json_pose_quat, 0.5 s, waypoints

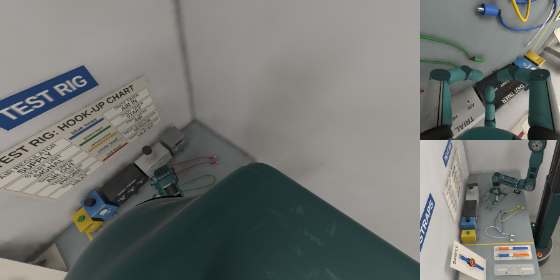R 402 6 870, 39 54 -74, 43 61 67, 29, tips 0 -23 136, 20 11 136, -20 11 136. Base. Head -50 58. Camera 75 -53 1653, 34 -41 -84, -77 -64 0
{"arm": {"position": [0.402, 0.006, 0.870], "rotation": [0.109, 0.283, 0.890, 0.340], "gripper": 0.029, "thumb": [0.000, -0.023, 0.136], "index": [0.020, 0.011, 0.136], "middle": [-0.020, 0.011, 0.136]}, "base": [0.000, 0.000, 0.000], "head": [-0.876, 1.006]}

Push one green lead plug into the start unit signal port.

{"arm": {"position": [0.402, 0.006, 0.856], "rotation": [0.109, 0.284, 0.890, 0.339]}}
